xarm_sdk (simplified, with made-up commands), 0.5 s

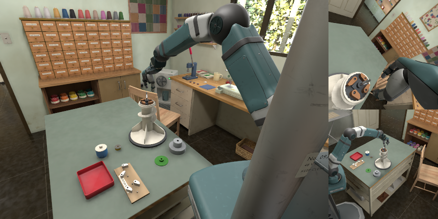R 698 255 314, 11 -9 -99, 86 51 5, 24, tips 15 20 125, 15 74 125, 6 44 74. Base. Camera -176 328 635, 87 -16 -46, -17 -99 2
arm.set_servo_cartesian([698.1, 254.8, 313.8, 177.1, 7.6, 120.0])
arm.set_gripper_position(211)
arm.move_thumb(15.1, 19.7, 124.6)
arm.move_index(15.5, 73.6, 125.3)
arm.move_middle(6.5, 43.6, 74.4)
base.move(0.0, 0.0, 0.0)

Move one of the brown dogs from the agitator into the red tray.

arm.set_servo_cartesian([697.7, 255.0, 269.7, 177.0, 7.6, 120.5])
arm.set_gripper_position(180)
arm.move_thumb(15.3, 21.8, 124.3)
arm.move_index(15.4, 72.0, 125.0)
arm.move_middle(6.0, 43.7, 74.1)
